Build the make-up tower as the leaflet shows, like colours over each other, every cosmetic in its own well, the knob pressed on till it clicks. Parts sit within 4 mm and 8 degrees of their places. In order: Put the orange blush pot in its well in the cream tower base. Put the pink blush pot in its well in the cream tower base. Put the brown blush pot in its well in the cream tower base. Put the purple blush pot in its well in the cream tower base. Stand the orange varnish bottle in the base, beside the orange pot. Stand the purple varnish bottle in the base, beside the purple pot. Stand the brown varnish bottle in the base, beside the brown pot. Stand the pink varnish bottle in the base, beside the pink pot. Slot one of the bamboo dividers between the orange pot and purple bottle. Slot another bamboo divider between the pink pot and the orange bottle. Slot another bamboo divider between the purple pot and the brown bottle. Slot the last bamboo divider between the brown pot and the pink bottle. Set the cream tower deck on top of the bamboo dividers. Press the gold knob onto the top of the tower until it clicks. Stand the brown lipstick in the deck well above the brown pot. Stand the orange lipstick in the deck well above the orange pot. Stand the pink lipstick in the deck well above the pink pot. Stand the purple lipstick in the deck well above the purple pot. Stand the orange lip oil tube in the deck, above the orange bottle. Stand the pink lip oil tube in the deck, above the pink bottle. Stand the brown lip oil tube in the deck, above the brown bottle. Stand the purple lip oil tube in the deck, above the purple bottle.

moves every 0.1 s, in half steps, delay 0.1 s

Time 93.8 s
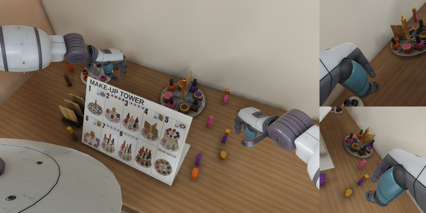C553 R568688357500600500482500598014t522534653i523582655m509554593e621604231 L446694437506600506430509429004t521460653i524424655m509446593e328604365

L396494461500460500500e415526420
L394502453500460500500e421530417
L394496453502460500500
L395502451500460500500
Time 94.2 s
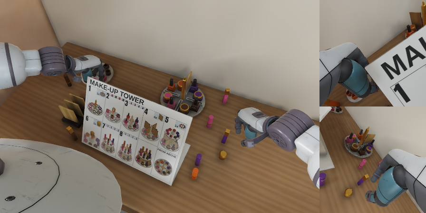C553 R569688358500600500482500598014t522534653i523582655m509554593e621604231 L424692428506599509453511412004t521460653i524424655m509446593e311610347

L398500454500462500500
L407502458500464500500
L434516469500474500500
L464526483500486500500
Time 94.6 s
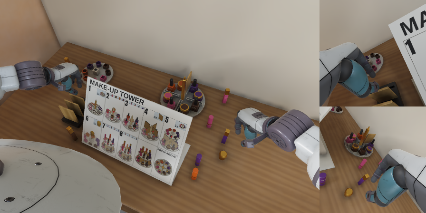C553 R568687357500600500482500598014t522534653i523582655m509554593e621604231 L406693420505599511476512404004t521460653i524424655m509446593e300614331

L487522495
L496512501498498502500
L500502502
hold
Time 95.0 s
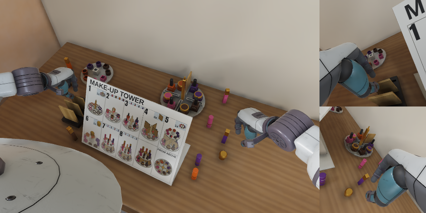C553 R569688358500600500482500598014t522534653i523582655m509554593e621604231 L404696419504599511478511403004t521460653i524424655m509446593e300615330

hold
hold
L504514499
L505528497t500498500i500503500
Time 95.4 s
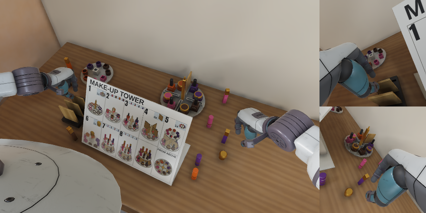C553 R569687357500600500482500598014t522534653i523582655m509554593e621604232 L404698419504599511478511403004t521460653i524424655m509446593e300615330

L505536497t500495500i501506500
L502532498i501506500
L500520498t500495500i501506500
Lt500496500i501506500
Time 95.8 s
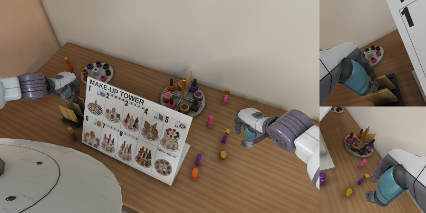C553 R569688358500600500482500598014t522534653i523582655m509554593e621604232 L405703419504599511478511403000t521455653i525430656m509446593e301615333

Lt500496500
Lt501496498i501506497m500500499
Lt501490496i501511495m500500496
Lt501485494i502515493
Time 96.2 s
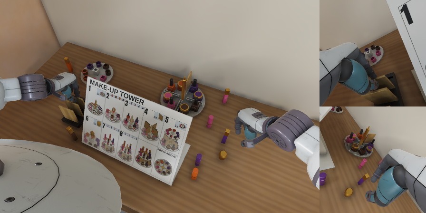C553 R569688357500600500482500598014t522534653i523582655m509554593e621604231 L405703419504599511478511403000t521454653i525433655m509446591e301615333

Lm500500496
L500498500t502487496m500500496
L500484500m500500496
L502470502m500500496
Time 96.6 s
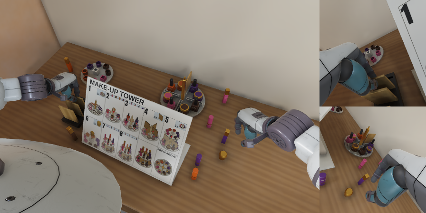C553 R569688358500600500482500598014t522534653i523582655m509554593e621604231 L405702419504599511478511403000t521453652i525433655m509446586e301615332

L509462506
L520464516m500500496
L543472538
L567484557m500500496e553476585
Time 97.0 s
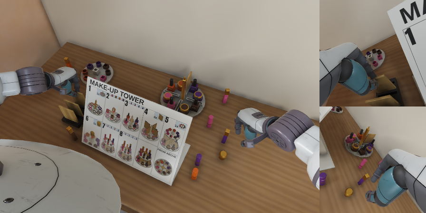C553 R568687357500600500482500598014t522534653i523582655m509554593e621604232 L408695422504599511478512403000t521453652i525433655m509446582e303614336

L584494568e571470602
L587494571m500499498e579470600
L586496570e581476593
L588494567e581480585
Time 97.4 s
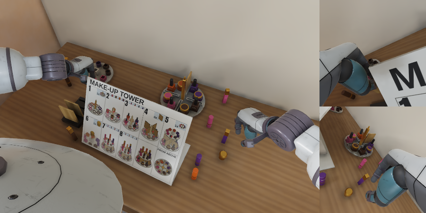C553 R569688358500600500482500598014t522534653i523582655m509554593e621604232 L428694438504599510478511403000t521453652i525433655m509445579e318608356

L591496560e589482581
L596496555e587484573
L600498546e590490569
L604498535e591492562
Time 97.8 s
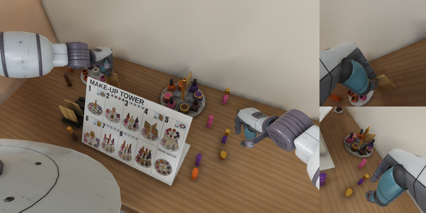C553 R569688358500600500482500598014t522534653i523582655m509554593e621604232 L448693449504599510478511403000t521453652i525433655m509445579e336605372

L607496520e592492556
L610492509502502500500e595492551
L609496495e589496544
L609498485e590498540
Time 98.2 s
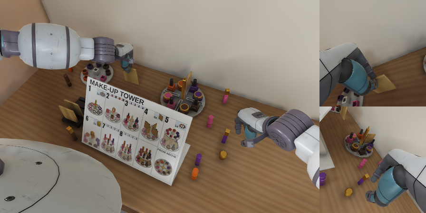C553 R569688357500600500482500598014t522534653i523582655m509554593e621604232 L470692450504599510477511403000t521453652i525433655m509445579e355603382

L607498475500500500500e587498535
L606498469e591498532
L605498465e590500528
L604498461e589502524
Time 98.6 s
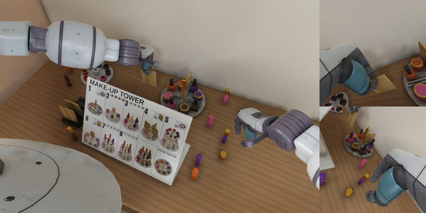C553 R569688357500600500482500598014t522534653i523582655m509554593e621604232 L489692445504599510477510403000t521453652i525433655m509445579e374603389

L599502465e588504520
L589506469e581504515
L566514476
L541518483
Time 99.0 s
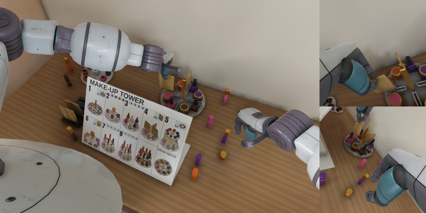C553 R569688357500600500482500598014t522534653i523582655m509554593e621604232 L507693438504599510477510403000t521453652i525433655m509445579e390604392

L517514494
hold
hold
hold
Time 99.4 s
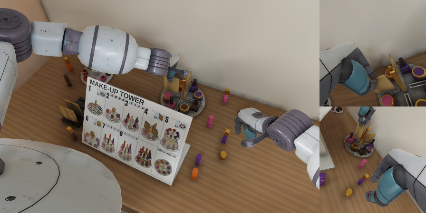C553 R568687358500600500482500598014t522534653i523582655m509554593e621604232 L509695437505599510477511403000t521453652i525433655m509445579e392605393

hold
hold
L502500500498500502500
L502500502497500503500
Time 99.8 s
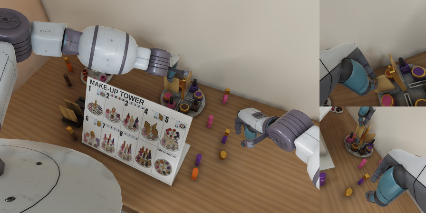C553 R569688357500600500482500598014t522534653i523582655m509554593e621604232 L510695437504600509477510403000t521453652i525433655m509445579e392605393

L504500501497500503500
L504502501497500503500
L504506501
L500508502
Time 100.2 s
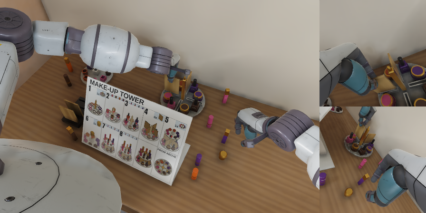C553 R569688357500600500482500598014t522534653i523582655m509554593e621604232 L510696437502600507477507403000t521453652i525433655m509445579e394605393

L500510500
L498508500
L500508500
L500510500
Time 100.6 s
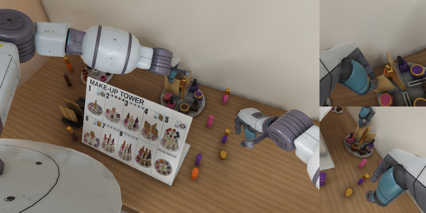C553 R569688358500600500482500598014t522534653i523582655m509554593e621604232 L510697438502600507477508403000t521453652i525433655m509445579e394606393

L500514500
L500516500
L500516500
L500514500e506500501
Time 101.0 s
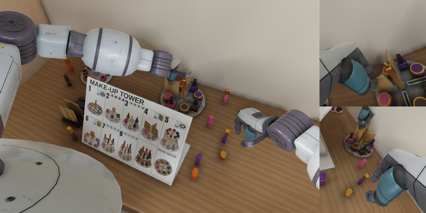C553 R569688358500600500482500598014t522534653i523582655m509554593e621604231 L510701437502600507477507403000t521453652i525433655m509445579e395608393

L500508500e506496501
Le504498501
hold
hold
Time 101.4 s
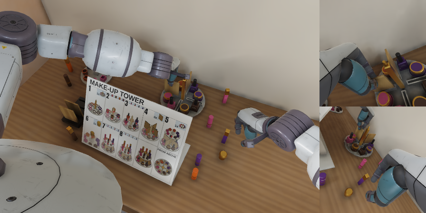C553 R569688357500600500482500598014t522534653i523582655m509554593e621604231 L510701437502600507477508403000t521453652i525433655m509445579e395608393

Lt502490497i502510497
R500500500 L500498500t501496499i501504499
Lt500501500i500499500
hold
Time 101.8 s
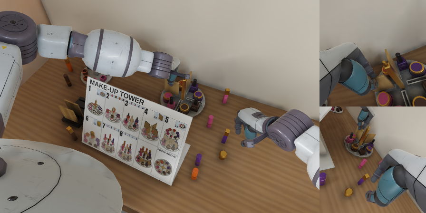C553 R569687357500600500482500598014t522534653i523582655m509554593e621604231 L510701437502600507477508403000t521454653i525431655m509445579e395608393

Lt500501500
Lt500501500i500500499
Lt500503500i499497500
Lt501507500i499492500m500500502
Li499492500m500503505
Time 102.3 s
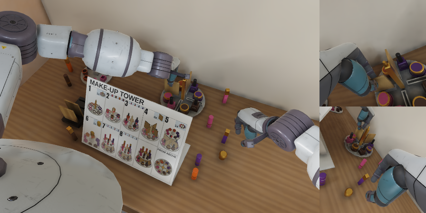C553 R569687357500600500482500598014t522534653i523582655m509554593e621604231 L510701437502600507477508403001t521458653i524428655m509445580e395608393

L498498500t500504500m500501508
L492482502t500500501m500500505
L482462504t500498500i500500501m500499509
L453446508t500497500i500501500e451468492
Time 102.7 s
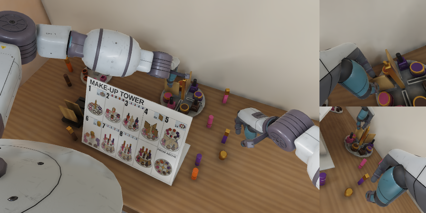C553 R569688358500600500482500598014t522534653i523582655m509554593e621604231 L509698438502600507477508403007t522461653i524422655m509446588e393606393

L423446512t500492498i501507498m500500502e423466486
L401452517t500499500i500502500m500500501e404470480
L392464519500500500500i500499501m500500501e397480475
L388472520e393486470
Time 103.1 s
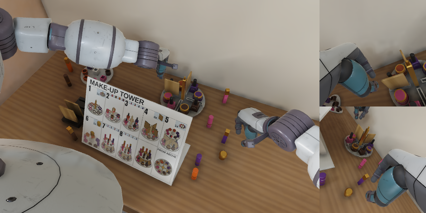C553 R569687357500600500482500598014t522534653i523582655m509554593e621604231 L494689440502600508477508403001t522457652i524426654m509446591e375600389

L389474517500500500500i500499500e396490465
L388476514e395492459
L387480506500500500500t500501500e396500455
L385478500e393502447
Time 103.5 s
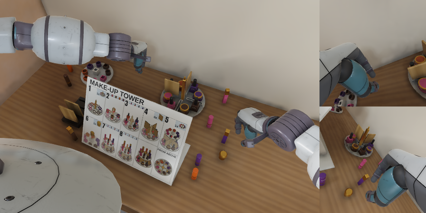C553 R569688357500600500482500598014t522534653i523582655m509554593e621604231 L471684443503600508477509403004t522459653i524424655m509446593e353599381

L386478492e393504441
L390474481502498500500e398502436
L391480468e399510429
L395474459e402512423
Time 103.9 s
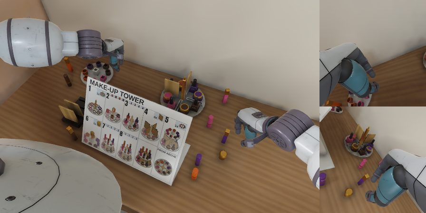C553 R568688357500600500482500598014t522534653i523582655m509554593e621604231 L448679441503599510478510403004t521460653i524424655m509446593e332600368

L397478450498500498500e404520416
L406478440500500498500e407526409
L410480431e413530406
L415480426
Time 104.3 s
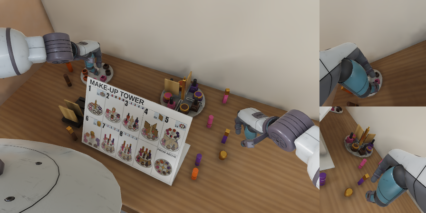C553 R569688357500600500482500598014t522534653i523582655m509554593e621604231 L427674430504599511478511403004t521460653i524424655m509446593e312605349

L416484422
L418494421500500500500
L420512421
L428540430
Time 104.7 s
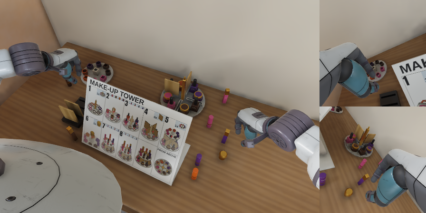C553 R569687357500600500482500598014t522534653i523582655m509554593e621604231 L408673412504599511478512403004t521460653i524424655m509446593e298615326

L438564440e461542404
L458588458
L477594476
L490580490
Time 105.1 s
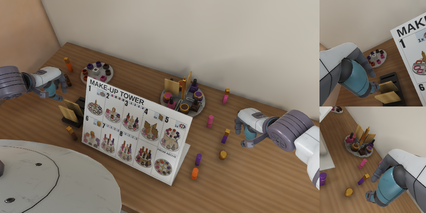C553 R568687357500600500482500598014t522534653i523582655m509554593e621604231 L399686403504599511478512403004t521460653i524424655m509446593e292620313

L497556497
L500526500
L500510500
L500500500
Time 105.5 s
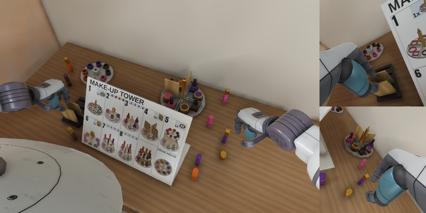C553 R569687358500600500482500598014t522534653i523582655m509554593e621604231 L398696403504599511478511403004t521460653i524424655m509446593e293620314

hold
hold
hold
L496514501
L492530500t500499500i500501500
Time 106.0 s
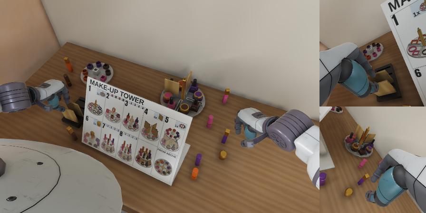C553 R569687358500600500482500598014t522534653i523582655m509554593e621604231 L398696403504599511478511403004t521460653i524424655m509446593e293619314

L492538500t500496500i500504500
L496532501e502492510
L500520500t500496500i501505500e502490510
Lt500496500i501505500
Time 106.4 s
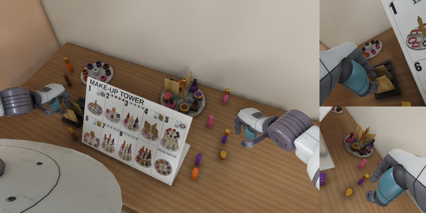C553 R568687357500600500482500598014t522534653i523582655m509554593e621604231 L397702403504599511478511403000t522457653i524427655m509446593e293618315

Lt500496500i501505500
Lt500496500i500505500
Lt500498499i500503499
Lt501492497i501508496m500500497
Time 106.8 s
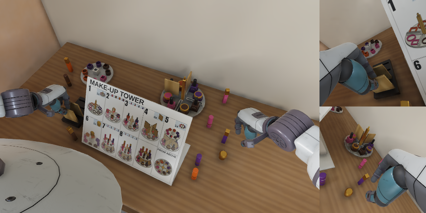C553 R569687357500600500482500598014t522534653i523582655m509554593e621604231 L397703403504599511478511403000t521454654i524431656m509446593e293618315

Lt501486495i502513494m500501496
L500498500t501485495i502514495
L500484500t501487495m500500496
L500468500m500500496
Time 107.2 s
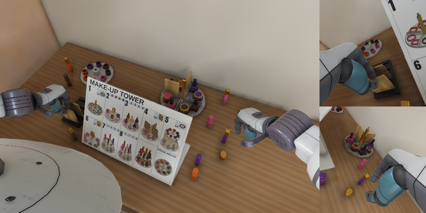C553 R569688358500600500482500598014t522534653i523582655m509554593e621604231 L397702403504599511478511403000t521453653i525432655m509447589e293618315

L500452500m500500496
L500440500t502487496m500500496
L505418503
L511402512m500500496
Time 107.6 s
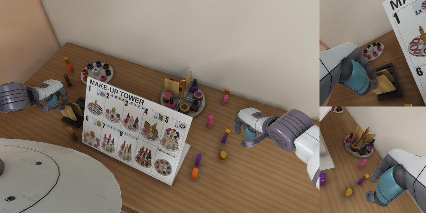C553 R568687357500600500482500598014t522534653i523582655m509554593e621604231 L397690403504599511478512403000t521453653i525433655m509446583e292618312

L531408532
L554430552m500499497
L574458570
L583478581
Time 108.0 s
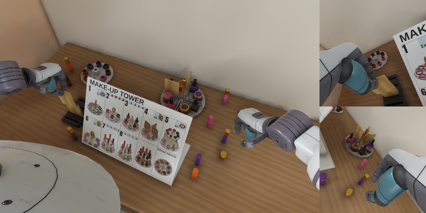C553 R568687357500600500482500598014t522534653i523582655m509554593e621604232 L405675410504599511478511403000t521453653i525433655m509446580e297614325

L587488580m500499499
L588488575
L589486571e573466603
L590486569e582468597
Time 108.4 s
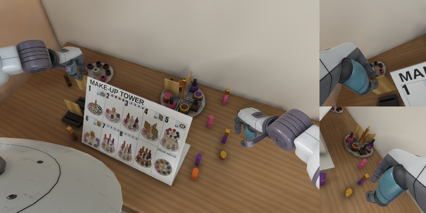C553 R568687358500600500482500598014t522534653i523582655m509554593e621604232 L425672427504599510478510403000t521453653i525433655m509444579e311608348

L594484566e585472590
L599488561e585476584
L600490556e593478580
L603486552e591482573
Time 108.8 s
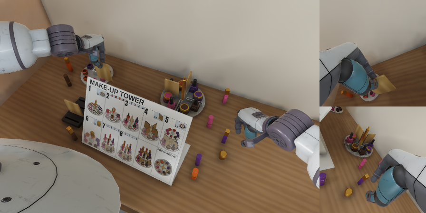C553 R568688357500600499482500598014t522534653i523582655m509554593e621604232 L444670440504599510478510403000t521453653i525433655m509444579e329603366

L605484543e596482567
L608488536e597482561
L612486527e600484556
L614484517e596488549
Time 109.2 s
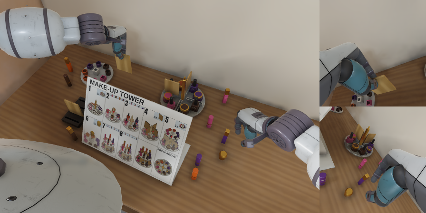C553 R569687357500600500482500598014t522534653i523582655m509554593e621603232 L463667448504599510478511403000t521453653i525433655m509444579e350599379

L613488503e599490544
L615482492e596484537
L611488476e593486531
L609488465e589488526
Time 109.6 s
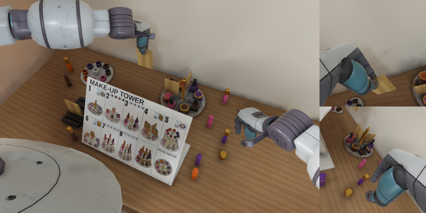C553 R569688357500600500482500598014t522534653i523582655m509554593e621604232 L490664447504599510478511403000t521453653i525433655m509444579e370596387

L605486455e590488522
L604488451e590488518
L604488449e593490515
L604490449500502500500e592490511
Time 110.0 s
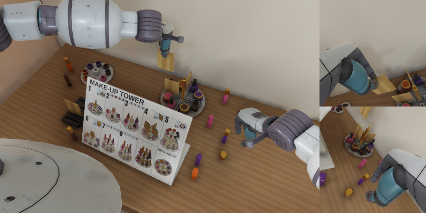C553 R569687357500600500482500598014t522534653i523582655m509554593e621604232 L508662439504599510478511403000t521453653i525433655m509444579e389594391

L603490447e598492508
L602496450e595496504
L588526455e591512503
L570562465e574530503
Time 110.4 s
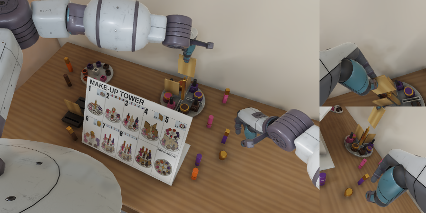C553 R569688357500600500482500598014t522534653i523582655m509554593e621604232 L529661428504599510477511403000t521453653i525433655m509444579e408594392

L541594479e548548504
L515608495e526558505
L498612502e511558504
L496604501e509554502
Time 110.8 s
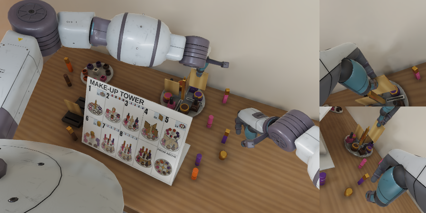C553 R569688357500600500482500598014t522534653i523582655m509554593e621604231 L537680425504599510478510403000t521453653i525433655m509444579e415604393

L500578498e506542501
L500556498e506532501
L502526500
hold
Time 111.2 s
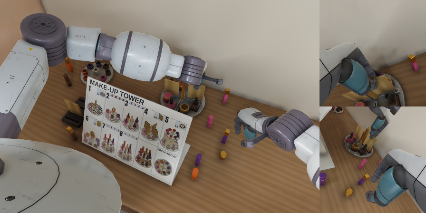C553 R569688358500600500482500598014t522534653i523582655m509554593e621604231 L537694425504599510477511403000t521453653i525433655m509444579e417611393

hold
hold
L498502500
L498504500502500500500
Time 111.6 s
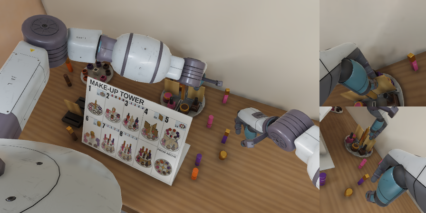C553 R568687357500600500482500598014t522534653i523582655m509554593e621604231 L537695425504599510477511403000t521453653i525433655m509444579e417611393

L500508500
L500510500
L500510500
L500508500
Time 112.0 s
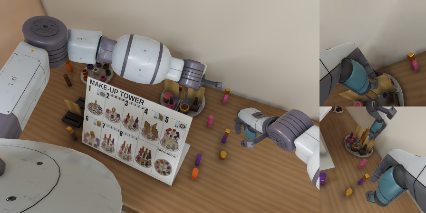C553 R569687357500600500482500598014t522534653i523582655m509554593e621604231 L537696425505599511477512403000t521453653i525433655m509444579e417612393

L500508500
L500510500
L500512500
L500516500
